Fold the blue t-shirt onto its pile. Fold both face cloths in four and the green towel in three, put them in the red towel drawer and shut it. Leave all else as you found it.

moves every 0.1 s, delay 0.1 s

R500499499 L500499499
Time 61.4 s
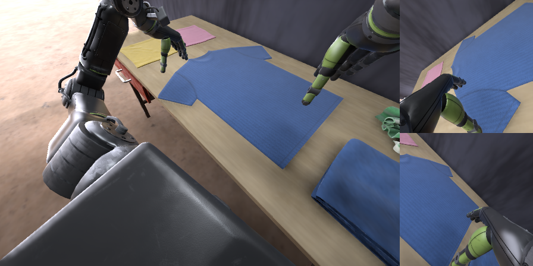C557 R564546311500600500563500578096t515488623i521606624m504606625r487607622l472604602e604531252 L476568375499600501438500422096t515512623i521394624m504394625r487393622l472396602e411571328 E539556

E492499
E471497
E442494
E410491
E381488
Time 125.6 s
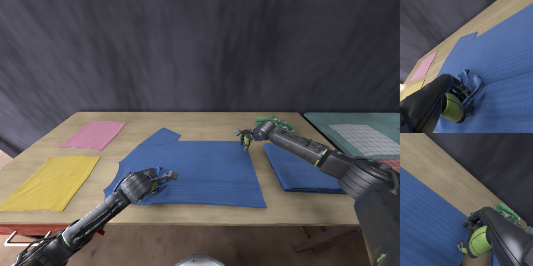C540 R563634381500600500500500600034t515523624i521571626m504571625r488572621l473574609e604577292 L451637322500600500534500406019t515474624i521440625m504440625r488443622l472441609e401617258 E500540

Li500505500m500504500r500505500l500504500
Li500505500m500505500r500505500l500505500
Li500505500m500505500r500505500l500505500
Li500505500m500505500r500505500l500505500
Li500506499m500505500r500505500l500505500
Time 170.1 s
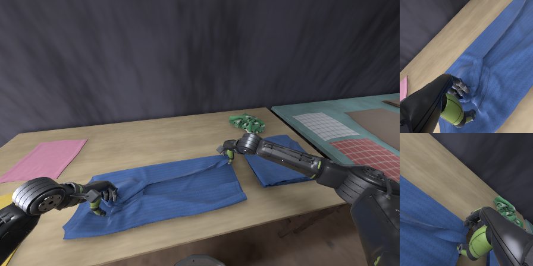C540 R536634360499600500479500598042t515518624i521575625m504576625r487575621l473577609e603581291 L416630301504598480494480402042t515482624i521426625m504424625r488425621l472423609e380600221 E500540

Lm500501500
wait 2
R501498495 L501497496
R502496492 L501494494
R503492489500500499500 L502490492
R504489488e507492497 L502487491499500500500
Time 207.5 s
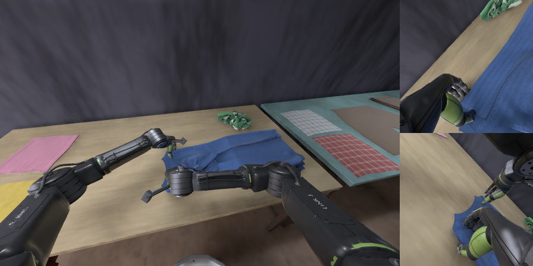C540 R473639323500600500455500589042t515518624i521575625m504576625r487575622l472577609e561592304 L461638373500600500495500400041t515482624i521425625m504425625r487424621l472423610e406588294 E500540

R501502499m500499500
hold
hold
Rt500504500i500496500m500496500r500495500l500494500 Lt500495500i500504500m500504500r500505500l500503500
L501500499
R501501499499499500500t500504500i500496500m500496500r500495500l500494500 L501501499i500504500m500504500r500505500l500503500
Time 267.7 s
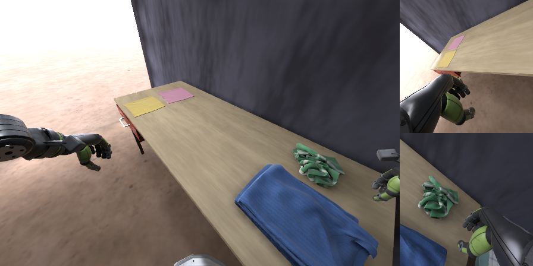C540 R641603298500600500576500565032t515523624i521570625m504570626r488571621l473572609e628552205 L420588317500600500494500400031t515477624i521430625m504430625r487429621l473427609e365555239 E500540

R508499484500503500500 B502501515
R509500485500503500500e494503487 B502502513
R508500486500503500500 B502502513
R506499487500502500500 B502501513
R505499487500502500500 B502501512
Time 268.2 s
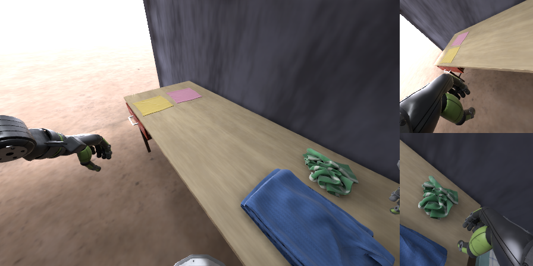C540 R646604289500600501579500561032t515523624i521570625m504570626r488571621l473572609e625553197 L420588317500600500494500400031t515477624i521430625m504430625r487429621l473427609e366555239 E500540

R506499487500502500500 B502501511
R505499489500502500500 B502501510
R504500490500502500500 B501501509
R504500490499502500500 B501501509
R504499491499502500500 B501501509
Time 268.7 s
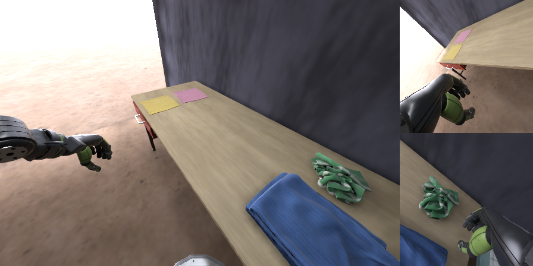C540 R649604282500600500582500558032t515523624i521570625m504570626r488571621l473572609e622552191 L420588317500600500494500400031t515477624i521430625m504430625r487429621l473427609e366555239 E500540

R504499493 B501501508
R503500493500501500500 B501500506
R502500494 B501500505
R502499495500501500500 B501501505
R502499496 B500501504
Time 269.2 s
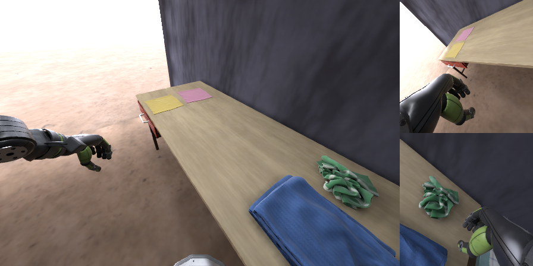C540 R650604278500600500583500556032t515523624i521570625m504570626r488571621l473572609e619552188 L420588317500600500494500400031t515477624i521430625m504430625r487429621l473427609e366555239 E500540

R501499497500501500500 B500500503
R501499498 B500500503
R501500499
R500500499
hold
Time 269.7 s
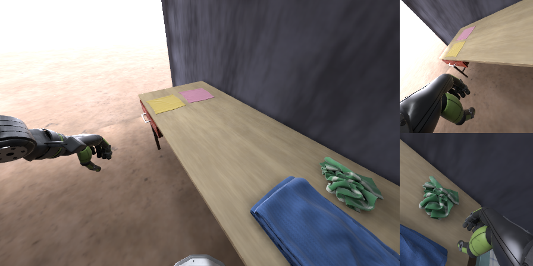C540 R651604276500600500583500555032t515523624i521570625m504570626r488571621l473572609e619552187 L420588317500600500494500400031t515477624i521430625m504430625r487429621l473427609e366555239 E500540

hold
R500499501
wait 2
R503500506
R507501511
R511503517
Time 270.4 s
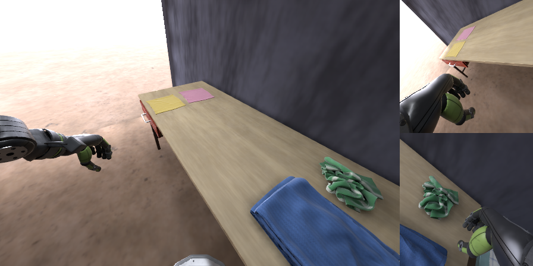C540 R653604278500600500583500555032t515523624i521570625m504570626r488571621l473572609e620552189 L420588317500600500494500400031t515477624i521430625m504430625r487429621l473427609e366555239 E500540

R514504521
R518504527
R521504531
R522505532500501499500
R522505532
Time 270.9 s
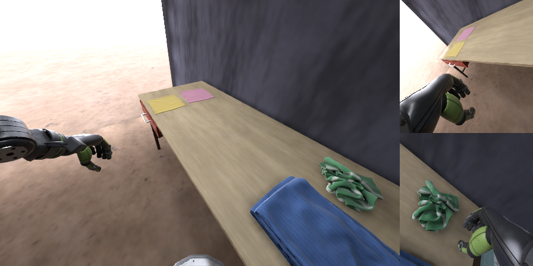C540 R662606291499600500583500555032t515523624i521570625m504570626r488571621l473572609e628552204 L420588317500600500494500400031t515477624i521430625m504430625r487429621l473427609e366555239 E500540

R522505532
R522505532
R522505531
R522505531
R521508530
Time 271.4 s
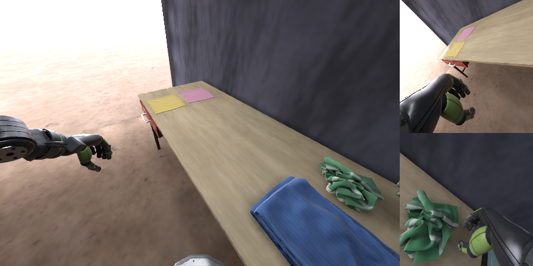C540 R674610308500600500584501555032t515523624i521570625m504570626r488571621l473572609e633554223 L420588317500600500494500400031t515477624i521430625m504430625r487429621l473427609e366555239 E500540

R521510529500501499500
R521513527
R521516526
R521518524
R520520523
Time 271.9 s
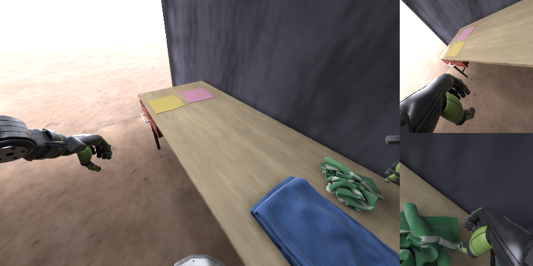C540 R687619324500600499584501554032t515523624i521570625m504570626r488571621l473572609e633558244 L420588317500600500494500400031t515477624i521430625m504430625r487429621l473427609e366555239 E500540

R518519520
R515515516
R511511512
R508507508
R504503504
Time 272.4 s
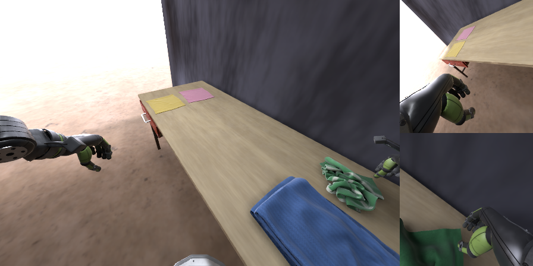C540 R694627332500600499584501554032t515523624i521570625m504570626r488571621l473572609e629564261 L420588317500600500494500400031t515477624i521430625m504430625r487429621l473427609e366555239 E500540

hold
hold
hold
hold
hold
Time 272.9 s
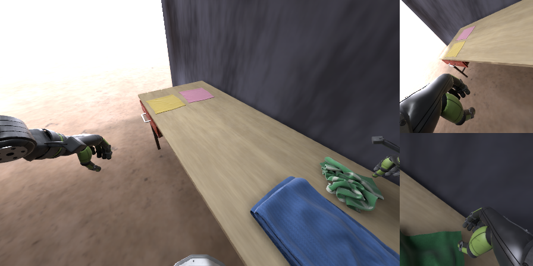C540 R695628333500600500584500554032t515523624i521570625m504570626r488571621l473572609e628564262 L420588317500600500494500400031t515477624i521430625m504430625r487429621l473427609e366555239 E500540

R498498499
hold
hold
hold
R500502500
R500506499
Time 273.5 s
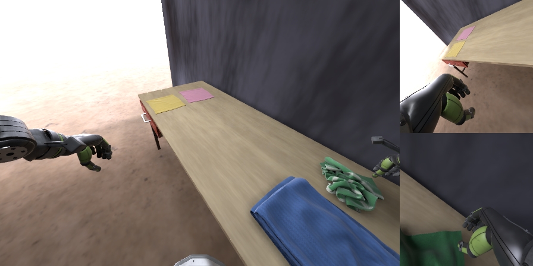C540 R695628333500600500584500554032t515523624i521570625m504570626r488571621l473572609e628564262 L420588317500600500494500400031t515477624i521430625m504430625r487429621l473427609e366555239 E500540

R501511499
R502513499
R502515499
R502514498501500500500
R501511499
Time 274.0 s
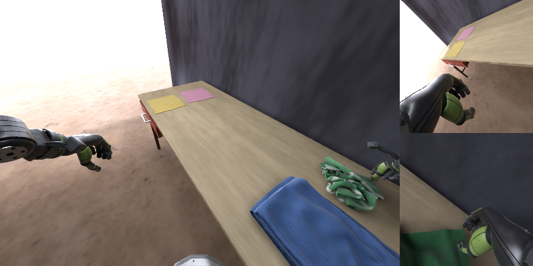C540 R697637332500600500584500554032t515523624i521570625m504570626r488571621l473572609e626568265 L420588317500600500494500400031t515477624i521430625m504430625r487429621l473427609e366555239 E500540

R501507499
R500503499
R500500498500500500500
hold
hold
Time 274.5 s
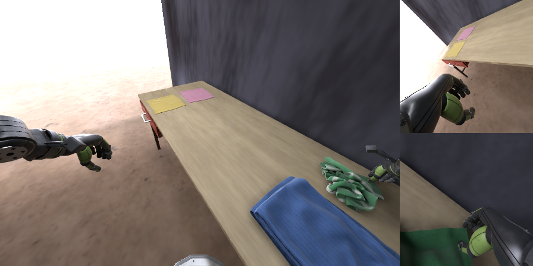C540 R697638332500600500584500554032t515523624i521570625m504570626r488571621l473572609e626570266 L420588317500600500494500400031t515477624i521430625m504430625r487429621l473427609e366555239 E500540

hold
R499500500
R499501500
R499501500
R499501499
R499502499
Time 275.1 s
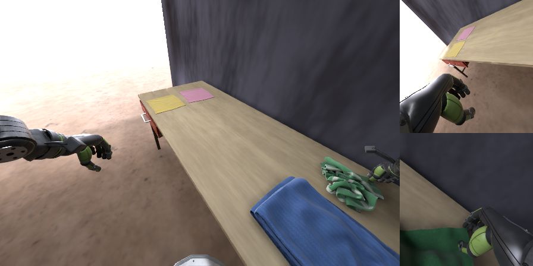C540 R697639332500600500584500554032t515523624i521570625m504570626r488571621l473572609e625571267 L420588317500600500494500400031t515477624i521430625m504430625r487429621l473427609e366555239 E500540

R499502499
R499502499
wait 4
Rt500505500i500496500m500495500r500496500l500495500
hold
Ri500496500m500495500r500496500l500495500
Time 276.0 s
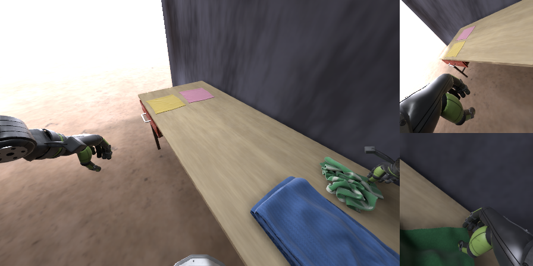C540 R697640333500600501584500554028t515525624i521568625m504568625r488569621l473570609e625571267 L420588317500600500494500400031t515477624i521430625m504430625r487429621l473427609e366555239 E500540

Rt500505500i500496500m500495500r500496500l500495500
R500502500t500505500i500496500m500495500r500496500l500495500
Rt500505500i500495500m500495500r500496500l500495500
Rt500506500i500495500m500495500r500496500l500495500
R500503499t501506500i500495500m500495500r500496500l500495500
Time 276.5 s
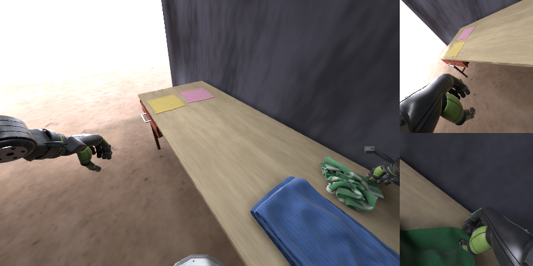C540 R697640333500600500584500554015t514530625i521560625m504559625r488562621l472561609e625571268 L420588317500600500494500400031t515477624i521430625m504430625r487429621l473427609e366555239 E500540

Rt501507500i500495500m500495500r500496500l500495500
R500502499t501502499i500495500m500495500r500496500l500495500
Ri500494500m500495500r500496500l500495500
Ri500494500m500495500r500495500l500495500
R500503500i500494499m500495500r500495500l500495500
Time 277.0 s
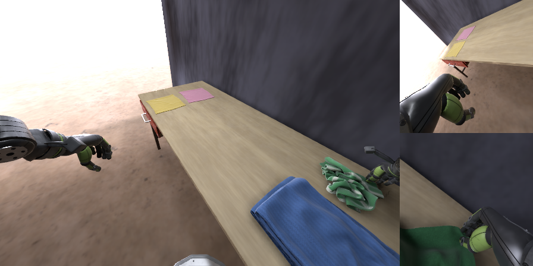C540 R697640333500600500584500554006t515532624i521554626m504552625r488556621l472554609e625571267 L420588317500600500494500400031t515477624i521430625m504430625r487429621l473427609e366555239 E500540

Ri500493498m500495500r500495500
R499502499t501514496i499492497m500498498r500493500
Rt503526491i498487495m500496497l501499500
R500502499t505534485i498484492m501493496
Rm501492496
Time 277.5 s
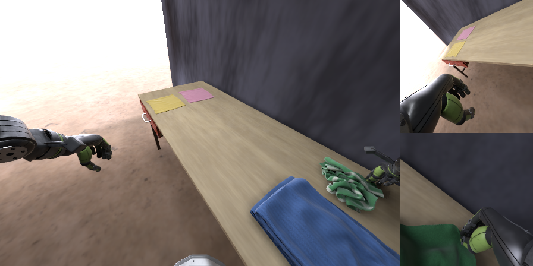C540 R697640333500600501584500554000t514541622i520546624m504548624r487547622l472549609e625571268 L420588317500600500494500400031t515477624i521430625m504430625r487429621l473427609e366555239 E500540

R500502499t505526487i499484492
Rm500493496
Rt505526487m500492496
Rt506526487
Ri498483491
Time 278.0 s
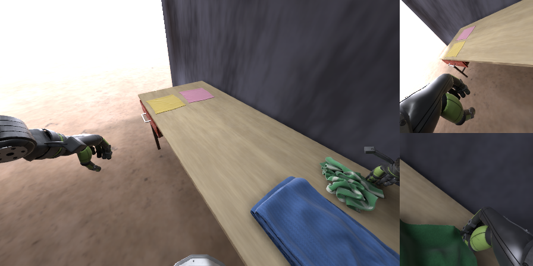C540 R697640333500600501584500554000t512544621i521547624m503546624r487547621l473549609e625572268 L420588317500600500494500400031t515477624i521430625m504430625r487429621l473427609e366555239 E500540

Rt507525488i498482491
Rm502493496
Rt506525487m502492496
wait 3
R499503500
hold
hold
R499498499
R498495499
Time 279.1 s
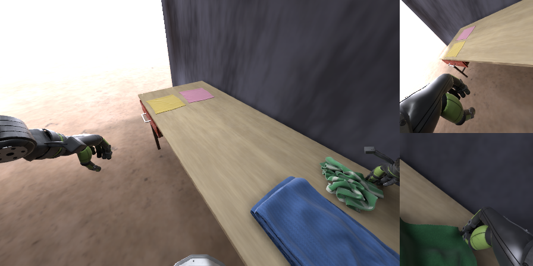C540 R697640333500600501584500554000t512545622i521546624m503546624r487547621l473549609e625571267 L420588317500600500494500400031t515477624i521430625m504430625r487429621l473427609e366555239 E500540

R497490498
R496484498
R495478497499500500500
R493476497
R492476498
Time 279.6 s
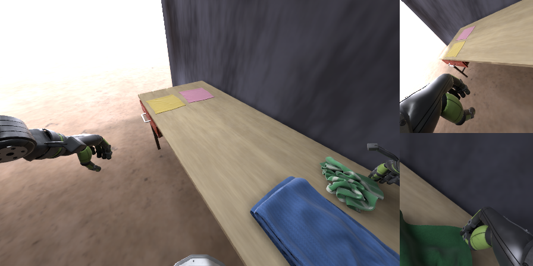C540 R695631332500600499584500554000t512545622i521547624m503546625r487547621l473549609e629565260 L420588317500600500494500400031t515477624i521430625m504430625r487429621l473427609e366555239 E500540

R491477498
R491476498t505513495i499493496m502499498r500504500l500504500
R490476498t504509497i499495497m502500498
R490477498i499495498m501500499
R490477498t501501499i500497499m500500499
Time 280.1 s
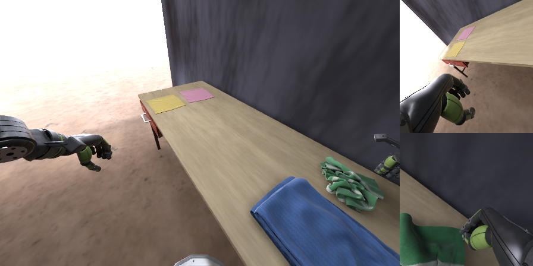C540 R690620331500600499584500554000t514546622i522550625m504549625r488550621l473552609e632560252 L420588317500600500494500400031t515477624i521430625m504430625r487429621l473427609e366555239 E500540

R491479498t501495501i500499500m500501501
R493482498
R494487499
R496490499t500499500
hold
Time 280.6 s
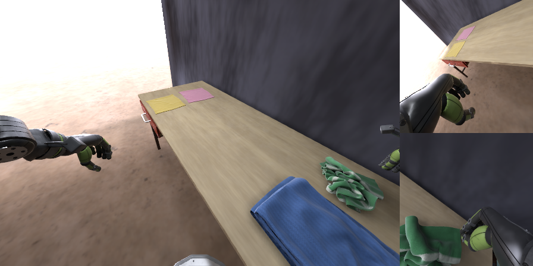C540 R687611330500600499584500554000t514541623i522550626m504550626r487551621l473553609e632558249 L420588317500600500494500400031t515477624i521430625m504430625r487429621l473427609e366555239 E500540

Rm500499499
R498499500t501500500
Ri500499499
hold
R500499499r500501500
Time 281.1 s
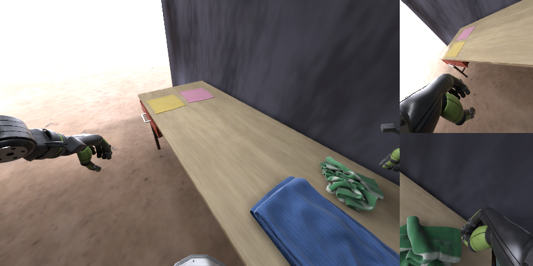C540 R686611330500600499584501554000t514541622i522550625m504550625r487551621l473553609e632558249 L420588317500600500494500400031t515477624i521430625m504430625r487429621l473427609e366555239 E500540

R501501499t501495501i501505501m500505500r500506501l499506501
R502505499t501485502i500516502m500512501r500514501l499511501
R503509499t501479502i501525502m500522501r500517500l499518500
R505511499t500483501i499517500m500516500r500518500l501517499
R506514499501500500500t500491500i498509498m500512499r500512499
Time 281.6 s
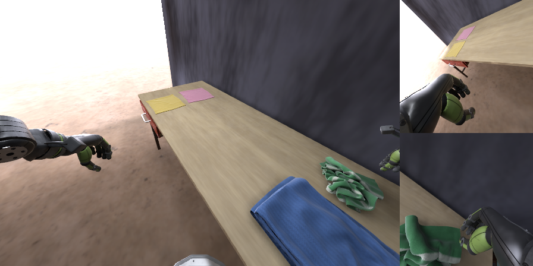C540 R688614330500600499584501554028t515525624i523570627m504566626r487566622l471568610e632559250 L420588317500600500494500400031t515477624i521430625m504430625r487429621l473427609e366555239 E500540

R507517498l501506499
R507518498l500503500
R506519499i500501500
R505519499
R504518499
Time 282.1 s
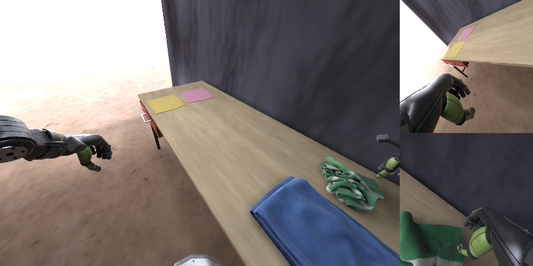C540 R692625330499600500584501554040t515519624i521574625m504574625r487575621l472577609e631562254 L420588317500600500494500400031t515477624i521430625m504430625r487429621l473427609e366555239 E500540

R502518498
R501519498
R500517499
R500514499
R499510500
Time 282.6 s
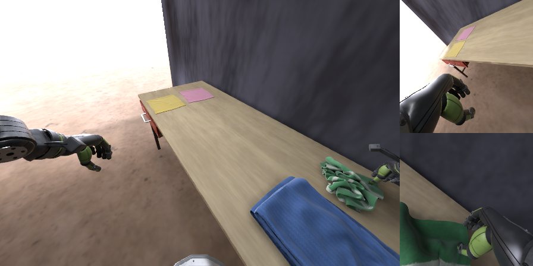C540 R693635329500600500584500554040t515519624i521574625m504574625r487575621l472577609e630566257 L420588317500600500494500400031t515477624i521430625m504430625r487429621l473427609e366555239 E500540

R499507500
hold
hold
Rt501500500
R499499499
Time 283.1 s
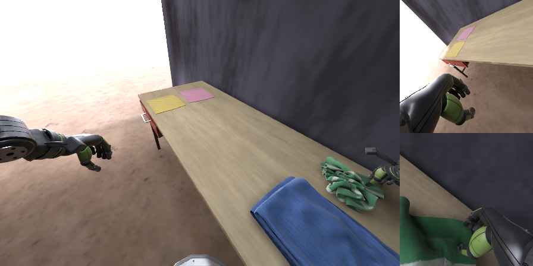C540 R693638329500600500584500554040t515519624i521574625m504574625r487575621l472577609e630567258 L420588317500600500494500400031t515477624i521430625m504430625r487429621l473427609e366555239 E500540

hold
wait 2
R499500500
R499501500
R499501500
hold
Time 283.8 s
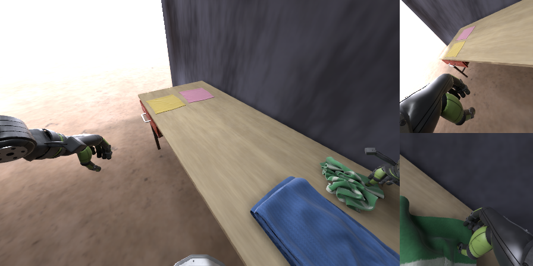C540 R693638329500600500584500554040t515519624i521574625m504574625r487575621l472577609e630567258 L420588317500600500494500400031t515477624i521430625m504430625r487429621l473427609e366555239 E500540

R499501500t500499500
R499502500t500499501
hold
hold
hold
hold
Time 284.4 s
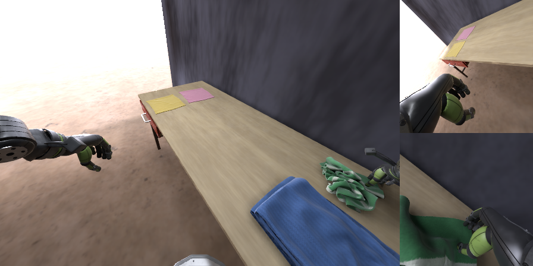C540 R693638329500600500584500554040t515520625i521574625m504574625r487575621l472577609e630568258 L420588317500600500494500400031t515477624i521430625m504430625r487429621l473427609e366555239 E500540

Rt501503500i500498500m500498500r500498500l500498500
Rt500506499i500495500m500496500r500496500l500495500
R499502500m500496500r500496500
Rt500506499i500495500m500496500r500496500l500495500
R500502500t500504500i500495500m500496500r500496500l500495500
Rt500504500i500495500m500496500r500496500l500495500
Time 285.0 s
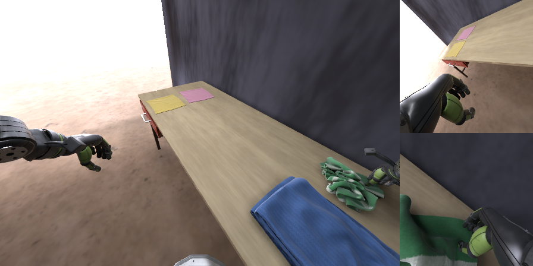C540 R693639329499600500584500554028t515524624i521567625m504568625r487569621l472569609e629568258 L420588317500600500494500400031t515477624i521430625m504430625r487429621l473427609e366555239 E500540

R500502500i500495500m500496500r500496500l500495500
Rt500505500i500495500m500496500r500496500l500495500
Ri500495500m500496500r500496500l500494500
Rt501506500i500495500m500496500r500496500l500494500
Rt501506500i500495500m500496500r500496500l500494500
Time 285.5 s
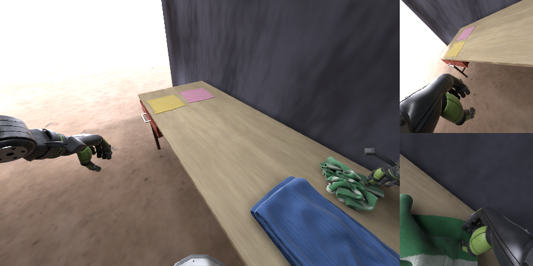C540 R693639329499600500584500554019t514527625i521560626m504562625r487563621l472562609e630568258 L420588317500600500494500400031t515477624i521430625m504430625r487429621l473427609e366555239 E500540

Rt501507500i500495500m500495500r500496500l501494500
Rt500507500i500494500r500496500l501494500
R500503500t500508499i500494500m500495500r500496500l500494500
Rt500508499i500494499m500495500r500496500l500494500
Rt501508499i500494498m500495500r500496500l500495500
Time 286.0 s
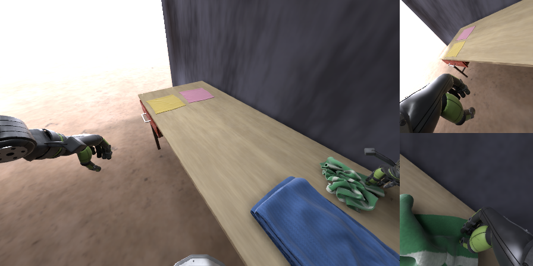C540 R693639329499600500584500554003t514535625i521551626m504554625r487556621l472551610e630568258 L420588317500600500494500400031t515477624i521430625m504430625r487429621l473427609e366555239 E500540

Rt501502499m500495500r500496500
R500501499i500496499m500495500r500495500
R500501499m500495500r500495500
R500502499t501509498i499498499m501499499r500494500
R499502499t502522492i499492496m501497497
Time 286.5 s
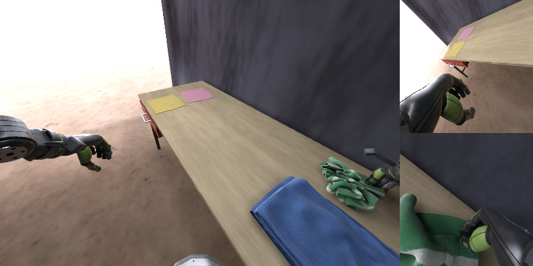C540 R693639329500600500584500554000t515539623i521548624m504548625r487548622l472549609e629568258 L420588317500600500494500400031t515477624i521430625m504430625r487429621l473427609e366555239 E500540

Rt504532486i498486493m501494496
Rt505529485i498485492m500494496
R499501500
R499502500m501493496
Rt505524487m501493497
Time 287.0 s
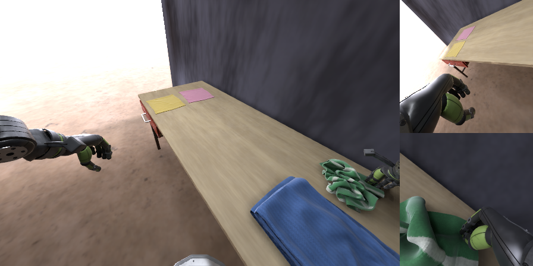C540 R693640329500600500584500554000t514546621i523548624m504548624r487547621l472549609e629568258 L420588317500600500494500400031t515477624i521430625m504430625r487429621l473427609e366555239 E500540

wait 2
R499502500
Ri496485493
hold
R499502500500500500500
Ri496485493
